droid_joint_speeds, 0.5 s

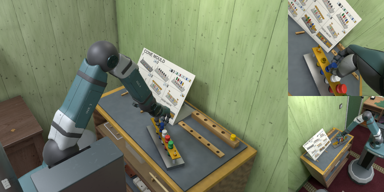R joints 81 32 121 -10 2, 155 -512 989, 2 -1 -100, 13 -99 1, 16, tips 15 30 124, 24 61 126, 6 62 125. Torso joints 740. Base. Camera -603 150 1918, 64 -47 -60, -60 -80 -1

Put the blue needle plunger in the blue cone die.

[0.00, 0.05, 0.00, -0.05, 0.00, 0.98, 0.000, 0.000, 0.000, 0.000, 0.000, 0.000, 0.000, 0.000, 0.000, 0.000, 0.000, 0.000, 0.000]
